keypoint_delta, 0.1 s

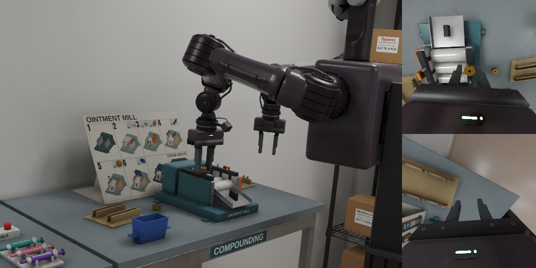R 277 398 2066, 0 100 0, 97 0 -24, 40. L 39 405 1747, 0 100 0, -79 0 -62, 33. Base. Camera 549, 1 17 99, 100 -8 0

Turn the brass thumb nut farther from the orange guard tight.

R500500500 L500500500501501498499501501 B500500500
